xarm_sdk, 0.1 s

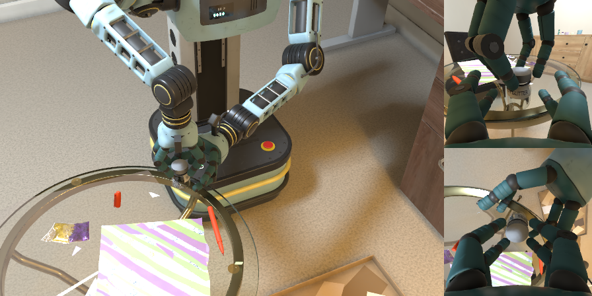R 501 -305 663, 0 0 -100, 32 95 0, 34, tips 20 -26 131, 19 25 131, -19 22 130, -19 -22 130. L 496 -299 638, 47 -88 0, -88 -47 0, 112, tips 19 66 131, 19 -66 131, -19 -44 133, -19 45 132. Camera 1339 -566 1550, -66 29 -69, 40 92 0
right.set_servo_cartesian([500.9, -305.4, 662.9, -179.9, 0.0, 161.1])
right.set_gripper_position(261)
right.move_thumb(19.7, -25.7, 130.6)
right.move_index(18.6, 24.8, 130.5)
right.move_middle(-18.6, 22.1, 130.3)
right.move_ring(-18.6, -21.9, 130.0)
left.set_servo_cartesian([496.1, -298.9, 637.9, 39.8, -89.9, 78.2])
left.set_gripper_position(850)
left.move_thumb(18.6, 65.9, 130.9)
left.move_index(18.6, -66.4, 130.8)
left.move_middle(-18.6, -44.0, 132.9)
left.move_ring(-18.6, 44.7, 132.4)

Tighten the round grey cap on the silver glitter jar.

right.set_servo_cartesian([501.0, -305.3, 663.0, -179.9, 0.0, 161.0])
right.set_gripper_position(312)
right.move_thumb(18.7, -27.7, 131.6)
right.move_index(18.6, 27.8, 131.5)
right.move_middle(-18.6, 28.1, 131.3)
right.move_ring(-18.6, -27.9, 131.0)
left.set_servo_cartesian([496.0, -298.8, 638.0, 26.2, -89.9, 91.8])
left.move_thumb(18.6, 66.1, 130.8)
left.move_index(18.6, -66.2, 130.6)
left.move_middle(-18.6, -67.0, 130.9)
left.move_ring(-18.6, 67.7, 130.4)
